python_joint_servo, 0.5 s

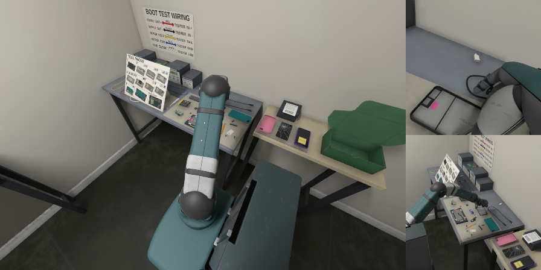R joints 70 48 82 8 35, 332 -665 895, 38 -5 -92, -13 -99 0, 58, tips 15 -3 124, 15 97 126, 6 43 74. Torso joints 592. Base. Head -59 50. Camera -21 106 1540, 33 -55 -77, -86 -51 0
arm.servo_j([1.227, 0.830, 1.427, 0.143, 0.608])
arm.gripper.move(0.058)
arm.move_thumb(0.015, -0.003, 0.124)
arm.move_index(0.015, 0.097, 0.126)
arm.move_middle(0.006, 0.043, 0.074)
torso.move(0.592)
base.move(0.000, 0.000, 0.000)
head.move(-1.035, 0.874)

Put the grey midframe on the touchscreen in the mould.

arm.servo_j([1.227, 0.855, 1.436, 0.099, 0.609])
arm.move_middle(0.006, 0.043, 0.075)
head.move(-1.033, 0.875)
